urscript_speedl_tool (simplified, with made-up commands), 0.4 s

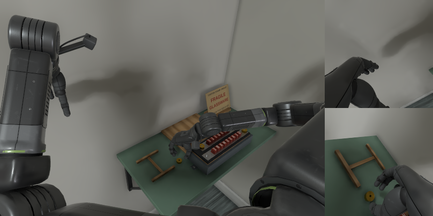R 76 658 614, 1 100 0, -89 1 45, 35, tips 14 22 124, 24 72 125, 6 72 126, -10 39 65, -22 39 59. L -281 291 463, 0 100 0, 61 0 -79, 96, tips 15 12 123, 21 -106 124, 4 -106 125, -13 -107 122, -28 -104 102. Base. Camera 704, 0 56 83, 100 0 0

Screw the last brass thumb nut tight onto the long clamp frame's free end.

right: speedl(in_tool([0.003, 0.004, 0.005, 0.00, 0.00, -0.03]), a=5)
right: rq_move(161)
right: set_thumb([0.000, 0.000, 0.000])
right: set_index([0.000, 0.000, 0.000])
right: set_middle([0.000, 0.000, 0.000])
right: set_ring([0.000, 0.003, 0.002])
right: set_little([0.000, 0.000, 0.000])
left: speedl(in_tool([0.000, 0.001, 0.000, 0.00, 0.00, 0.00]), a=5)
left: rq_move(0)
left: set_thumb([0.000, 0.000, 0.000])
left: set_index([0.000, 0.000, 0.000])
left: set_middle([0.000, 0.000, 0.000])
left: set_ring([0.000, 0.000, 0.000])
left: set_little([0.000, 0.000, 0.000])
set_base([0.000, 0.000, 0.000])
